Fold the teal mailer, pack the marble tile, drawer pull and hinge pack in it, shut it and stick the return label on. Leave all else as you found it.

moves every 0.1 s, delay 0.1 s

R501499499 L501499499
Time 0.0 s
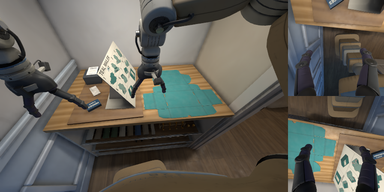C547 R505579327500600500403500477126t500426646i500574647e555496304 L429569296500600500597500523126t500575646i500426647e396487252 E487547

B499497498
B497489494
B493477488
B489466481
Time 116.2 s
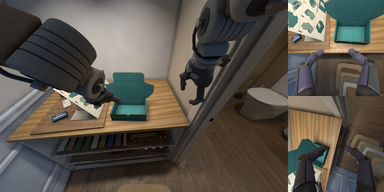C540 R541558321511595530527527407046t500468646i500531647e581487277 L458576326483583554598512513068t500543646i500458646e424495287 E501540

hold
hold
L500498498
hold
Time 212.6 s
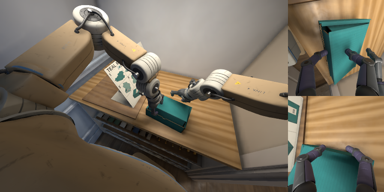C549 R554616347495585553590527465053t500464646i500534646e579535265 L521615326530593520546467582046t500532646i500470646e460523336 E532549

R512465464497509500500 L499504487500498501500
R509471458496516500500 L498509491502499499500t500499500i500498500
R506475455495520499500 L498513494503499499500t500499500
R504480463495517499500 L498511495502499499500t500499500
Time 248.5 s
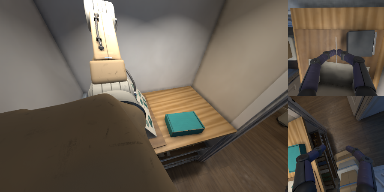C541 R599593246541590511489517402054t500464646i500534646e587514192 L434624365483597484468509594000t500508644i500494645e463504355 E572541

B536474544
B540471549
B545469555
B548467558
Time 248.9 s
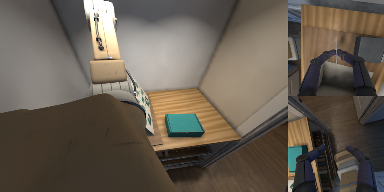C541 R599593246541590511489517402054t500464646i500534646e586514192 L434624365483597484467509594000t500508644i500494645e462504355 E572541

B549466560
B550466560
B551465561
B549466559
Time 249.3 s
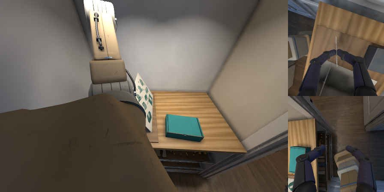C541 R598593247541591511489517402054t500464646i500534646e586514193 L433624365483597484467509594000t500508644i500494645e462504356 E572541

B546468557
B543470553
B538473547
B532477540
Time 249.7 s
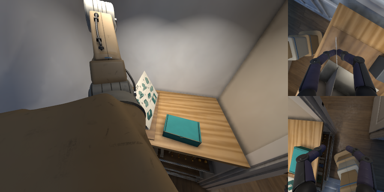C541 R598593247541591511489517402054t500464646i500534646e585514193 L433624365483597484467509594000t500508644i500494645e461504356 E572541

B526481532
B521485525
Lt500497499 B514490517
B506496508
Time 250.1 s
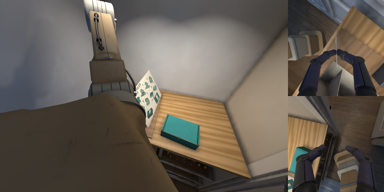C541 R597593247541591511489517402054t500464646i500534646e585514193 L433624365483597484467509594000t500508644i500494645e461504356 E572541

B501499505
Li500504499 B500499511
B501498522
B503498533
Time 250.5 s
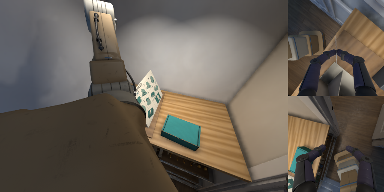C541 R598593247541590511489517402054t500464646i500534646e585514192 L433624365483597484467509594000t500508645i500494645e461504355 E572541

B504497542
B504496551
B504495559
B505495565
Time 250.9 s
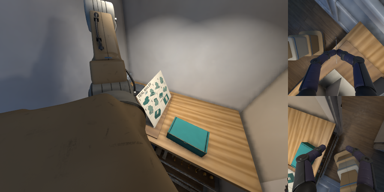C541 R598594247541591511489517402054t500464646i500534646e585514192 L433624365483597484467509594000t500508645i500495645e461504355 E572541

B506494571
B507494576
B507494581
B507494582
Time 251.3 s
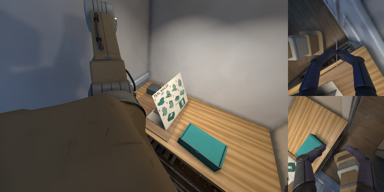C541 R598593247541591511489517402054t500464646i500534646e586514192 L433624365483597484467509594000t500508645i500495645e462504355 E572541

B507493582
B507493580
B506494580
B506494577
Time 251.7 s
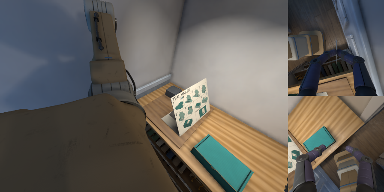C541 R598593247541591511489517402054t500464646i500534646e585514192 L433624365483597484467509594000t500508645i500495645e462504355 E572541

B506494570
B506495566
B505496557
B504496550
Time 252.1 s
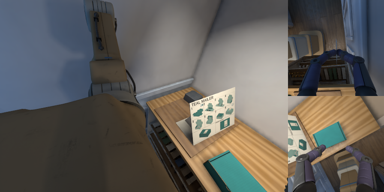C541 R598593247541591511489517402054t500464646i500534646e585514192 L433624365483597484467509594000t500508645i500495645e462504355 E572541

B503496542
B502497533
B502498522
B501499511
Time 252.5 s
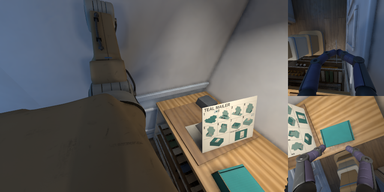C541 R598593247541591511489517402054t500464646i500534646e585514192 L433624365483597484467509594000t500508645i500495645e462504355 E572541

hold
hold
hold
hold
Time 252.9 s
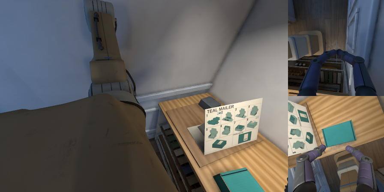C541 R598593247541591511489517402054t500464646i500534646e585514192 L433624365483597484467509594000t500508645i500495645e462504355 E572541

hold
E498501
E484504
E459509
E427515
E395521
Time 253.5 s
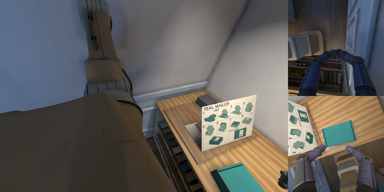C542 R597593252540591513494517402054t500464646i500534646e587514197 L426624361484597483462509592000t500508645i500495645e455504353 E568542

E369527
E350531
E341533
E342532
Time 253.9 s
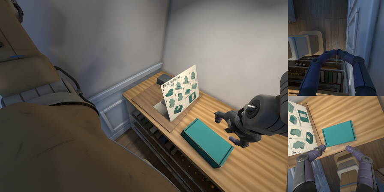C548 R574591297529591531542517411054t500464646i500534646e592512244 L372622311493597478423509563000t500508645i500495645e401502318 E540548

E353530
E373526
E401520
E435513
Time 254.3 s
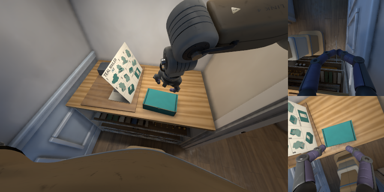C555 R520589330505591542587517454054t500464646i500534646e566509298 L349619220508597478401509504000t500508645i500495645e368499243 E503555

hold
hold
hold
hold
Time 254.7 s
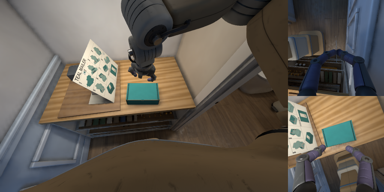C558 R498588332496591542595517474054t500464646i500534646e549508311 L356619188513597480402509482000t500508645i500495645e369498214 E490558

hold
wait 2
Le501500493
Le504499481
Le505500474
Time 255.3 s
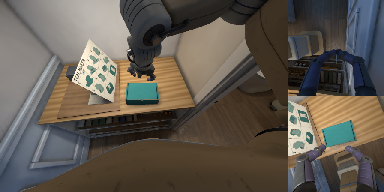C558 R497588332495591542595517474054t500464646i500534646e549508311 L356619187513597481402509482000t500508645i500495645e370498212 E490558

Le506502472
Le506505472
Le506507472
Le506509472
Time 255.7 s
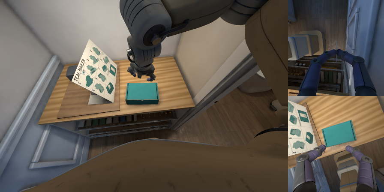C558 R497588332495591542595517474054t500464646i500534646e549508312 L356619187513597481402509482000t500508645i500495645e372498201 E490558

Le505512474
Le505515474
Le505517475
Le505518478
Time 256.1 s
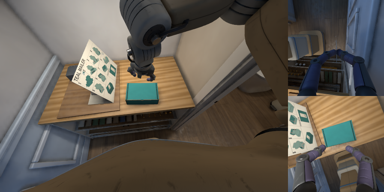C558 R497588332495591542595517474054t500464646i500534646e549509312 L356619187513597481402509482000t500508645i500495645e375503189 E490558

Le505521478
Rt500509500i500491500 L502499505500500501500e503518485
Rt500512500i500488500 L504500520501499502500
Rt500512500i500488500 L507501535502497503500
